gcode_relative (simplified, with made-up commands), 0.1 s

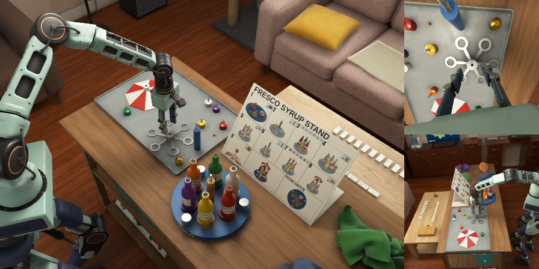R 503 281 82, 0 0 -100, -68 -73 0, 53. Base. Camera 376 -715 1184, 16 63 -76, 97 -26 -1

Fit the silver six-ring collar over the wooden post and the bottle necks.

G91 G1 X-0.2 Y-0.1 Z-5.5
